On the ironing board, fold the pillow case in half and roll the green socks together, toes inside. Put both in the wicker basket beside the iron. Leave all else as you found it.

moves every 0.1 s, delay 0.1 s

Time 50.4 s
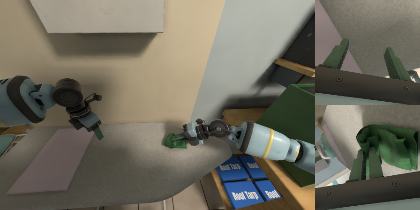C540 R521621325415552508551586494007e623578269 L430599318500600500586500449066e370539271 E502540

R510500502503496516504
R504499500501499506509
R500497500500500501500
R501497499
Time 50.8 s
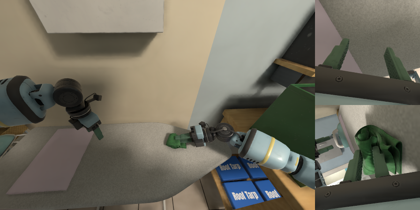C540 R524620325408539507539592497022e623584264 L430599318500600500586500449066e370539271 E502540

R508495499
R517492498
R522491498
R523491498500500499505
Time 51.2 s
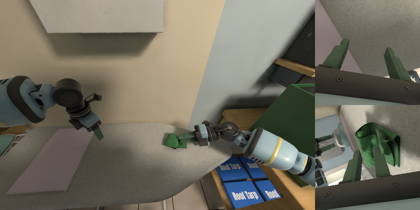C540 R530617325408539507539592497022e627582261 L430599318500600500586500449066e370539271 E502540

R514487498499499490500
R502482499498499478511
R497479500498499471500
R497480500498500468520
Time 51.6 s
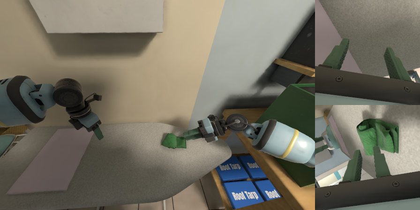C540 R533610324422563505563578496027e629569267 L430599318500600500586500449066e370539271 E502540

R487487501497500465500
R473495503497500461510e451465560
R467498504497500460500e433464563
R468496503497500461500
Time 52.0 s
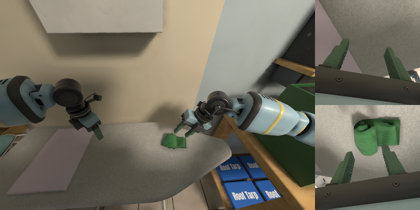C540 R524606325468595502595532494051e609553289 L430599318500600500586500449066e370539271 E502540

R472495501498500466500
R484497500499500480500
hold
hold
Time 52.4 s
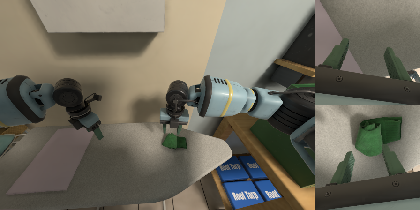C540 R516604326500600500600500493051e589546300 L431599318500600500586500449066e370539271 E502540

hold
R499500500500500500500
hold
hold
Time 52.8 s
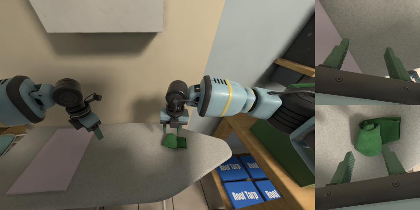C540 R516604326500600500600500493051e588546300 L430599318500600500586500449066e370539271 E502540

R499503500500501499500
R496514502498510493500
R492526503497518487500
R491530503498514490500
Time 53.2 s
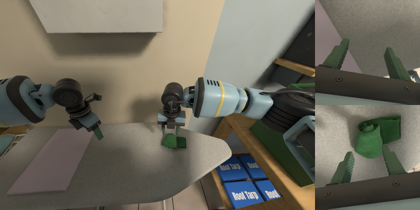C540 R514610326510599497597490480051e580548302 L430599318500600500586500449066e370539271 E502540

R494529503500506495500
R498527501
R499525500500501500500
R499521500
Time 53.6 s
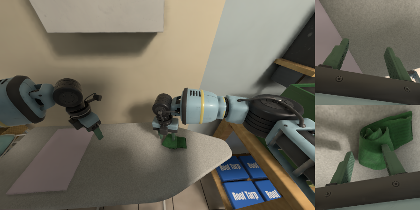C540 R513622327514599496595485474051e575554302 L430599318500600500586500449066e370539271 E502540

R500517500500500500487
R503510499500499498500
R506507498499499496478
R507507498497500493500
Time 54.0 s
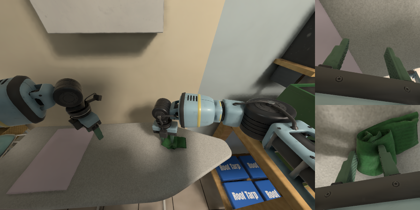C540 R514625327519598496595481474026e574555303 L430599318500600500586500449066e370539272 E502540

R506507498496500489490
R507507497495500483490
R508507497494500479491
R509506497495500482492e469501500
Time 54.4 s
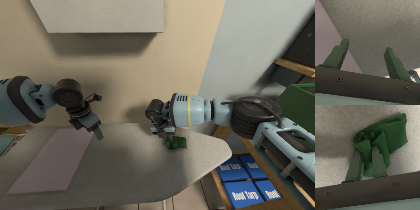C540 R517625326542590489587457476012e562555303 L430599318500600500586500449066e370539272 E502540

R509505497496500489494e483497499
R508505498498500496495e494496500
R505504499499500499495e499496500
R504504499500500500495
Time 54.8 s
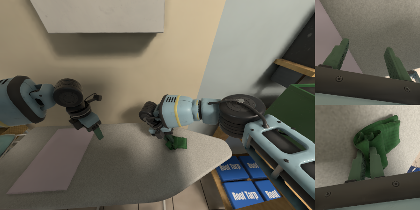C540 R518625326550585487582448478009e556553303 L430600318500600500586500449066e370539272 E502540

R503504499500500500495
hold
hold
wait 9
R506498499503499514500
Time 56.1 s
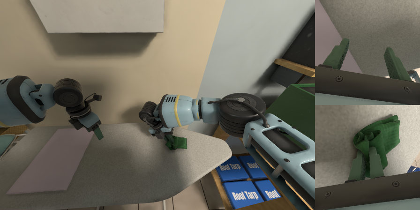C540 R518625326550585487582448477009e556552303 L430599318500600500586500449066e370539271 E502540

R507490500507498529500
R510485500509497537500e584484490
R511485500509496540500e589493478
R511486499509496543500e591508466
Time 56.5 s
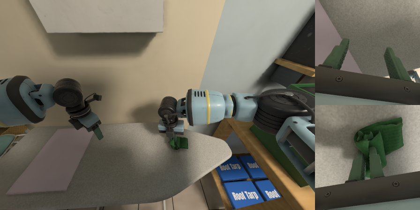C540 R521620326503600500598497478009e589547299 L430599318500600500586500449066e370539271 E502540

R513491499508497544500
R515495500508496544500
R515498501508497540500
R514503502506498533500
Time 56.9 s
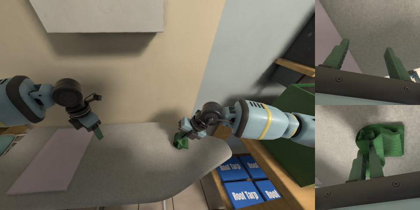C540 R527618325444582508581557486008e621559279 L430599318500600500586500449066e370539271 E502540

R512505502505498529500
R512506502505498527500
R514505501505498527500
R514503501504499523510
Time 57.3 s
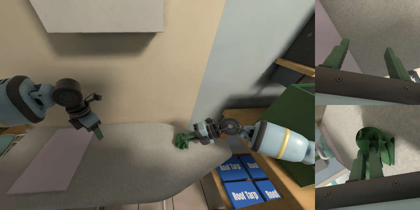C540 R533620326415552510551586493008e629574264 L430599318500600500586500449066e370539271 E502540

R508499501503499513506
R502496500501499505514
R499496500500500501500e500503497
R503495499e501503495
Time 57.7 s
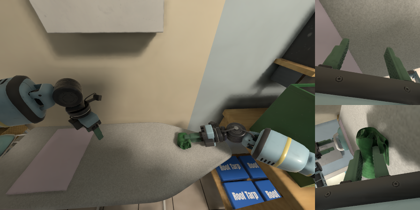C540 R535619326409541511540591495027e629578260 L430599318500600500586500449066e370539271 E502540

R512493498e505500491
R520491497 L508501500500499500506
R522490497 L530502501501495500500
R524490496499500496507 L551504501502491500505
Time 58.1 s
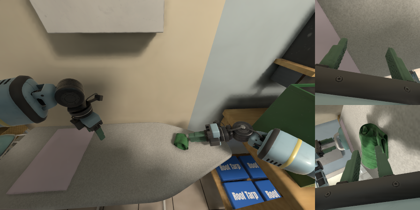C540 R543615325409541511541591495027e633577256 L436600318500600501588500452072e373539275 E502540

R528491491498500485500 L560505501502490500500e537496537
R531490487497499475507 L560505501501490499506e542496536
R532489485496500471500 L559504501502490499500e544498533
R533489485495500470506 L559505501502490499505e546499530
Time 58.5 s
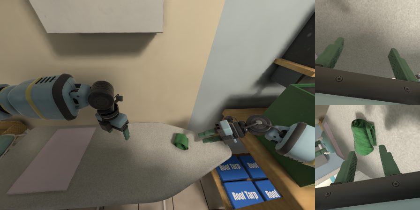C540 R556611320427568509567574492041e638564252 L462602319500600503594501466083e391538291 E502540

R535488486496500470500 L559504501502490499500
R536488486496500470507 L559504501501490499506
R536487485495500470500 L559504501502490499500
R536485485495500470506 L559504501502490499505e555501515
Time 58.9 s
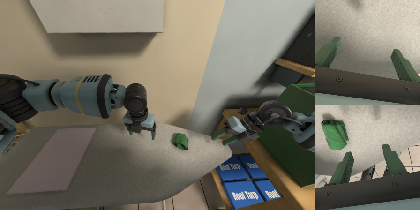C540 R572605314464593505593536488054e640555252 L488604320500600505598501481094e414538302 E502540

R536485485496500470500 L558504501502490499500e556501511
R531486487496500473500 L558504501502490499506e557503506
R517492492497500485500 L559504501502490499500e558505502
L559504502502490499505e559504497
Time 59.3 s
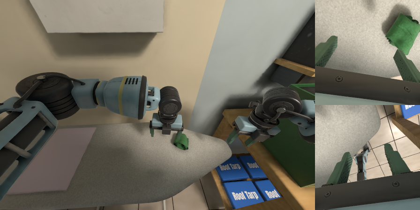C540 R584600309499600501599501486060e639551255 L514605321500600508600501497105e440540306 E502540

L559506501502490499500
R500499500500500500500 L551503501502492499500
L528503500501496499500
R499500500 L507500501
